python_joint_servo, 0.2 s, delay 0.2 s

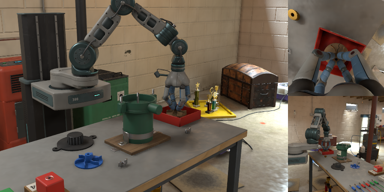R joints -4 -48 31 104 0 46 -19, 468 322 59, 0 0 -100, 33 95 0, 16, tips 0 -17 156, 18 0 157, 0 17 156, -17 0 157. Torso joints 577. Base. Camera 1438 -670 486, -74 62 -27, 64 77 0
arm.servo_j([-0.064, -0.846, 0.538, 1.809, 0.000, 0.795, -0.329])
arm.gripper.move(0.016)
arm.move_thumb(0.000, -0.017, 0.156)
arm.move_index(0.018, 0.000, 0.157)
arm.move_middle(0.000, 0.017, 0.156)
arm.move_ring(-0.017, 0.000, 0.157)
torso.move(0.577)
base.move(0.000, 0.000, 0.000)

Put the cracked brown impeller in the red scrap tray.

arm.servo_j([-0.065, -0.845, 0.585, 1.816, 0.000, 0.739, -0.329])
arm.gripper.move(0.001)
arm.move_thumb(0.000, -0.006, 0.151)
arm.move_index(-0.004, 0.001, 0.145)
arm.move_middle(0.000, -0.002, 0.145)
arm.move_ring(0.006, 0.001, 0.144)
